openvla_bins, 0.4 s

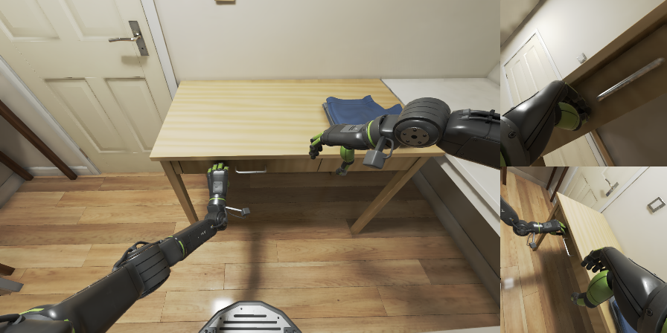R 201 -12 541, 0 58 82, -71 -58 41, 60, tips 15 9 124, 21 84 125, 4 84 125, -12 85 122, -27 87 109. L -100 12 838, 1 -42 91, 2 91 42, 0, tips 13 -40 123, 22 -48 124, 4 -50 125, -13 -51 122, -28 -53 109. Base. Head 0 49. Camera 1347, 0 -66 -75

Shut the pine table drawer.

128 128 128 128 128 128 160 128 128 128 128 128 128 128 128 128 128 128 128 128 128 128 128 141 116 128 128 128 125 128 154 129 130 104 130 128 105 129 128 106 129 126 108 129 128 128 128 128 128
